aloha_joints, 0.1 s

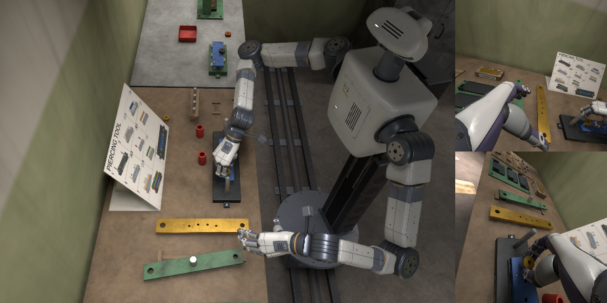R joints 65 40 -86 109 47 -54 37, 522 -62 90, 0 0 -100, 77 64 0, 21, tips 16 29 124, 23 66 125, 6 64 125, -10 43 56, -22 42 51. L joints 9 39 9 115 72 -70 38, 519 252 229, 7 -77 -64, -100 -9 0, 96, tips 15 12 123, 21 -106 124, 4 -106 125, -13 -107 122, -28 -104 102. Torso joints 733. Base. Camera 788 676 1219, -21 -58 -79, -96 28 4
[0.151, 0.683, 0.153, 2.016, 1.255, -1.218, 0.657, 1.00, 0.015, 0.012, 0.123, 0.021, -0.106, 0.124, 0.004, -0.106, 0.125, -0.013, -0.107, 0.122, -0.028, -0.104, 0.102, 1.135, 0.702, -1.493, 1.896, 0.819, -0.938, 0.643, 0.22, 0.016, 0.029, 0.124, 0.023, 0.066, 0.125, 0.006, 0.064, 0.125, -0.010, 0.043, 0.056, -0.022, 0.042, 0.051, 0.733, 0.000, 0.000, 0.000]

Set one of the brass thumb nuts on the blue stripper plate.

[0.151, 0.682, 0.153, 2.015, 1.255, -1.218, 0.656, 1.00, 0.015, 0.012, 0.123, 0.021, -0.106, 0.124, 0.004, -0.106, 0.125, -0.013, -0.107, 0.122, -0.028, -0.104, 0.102, 1.132, 0.701, -1.494, 1.892, 0.817, -0.935, 0.642, 0.06, 0.018, 0.053, 0.116, 0.021, 0.053, 0.121, 0.006, 0.053, 0.120, -0.011, 0.042, 0.056, -0.021, 0.042, 0.051, 0.733, 0.000, 0.000, 0.000]
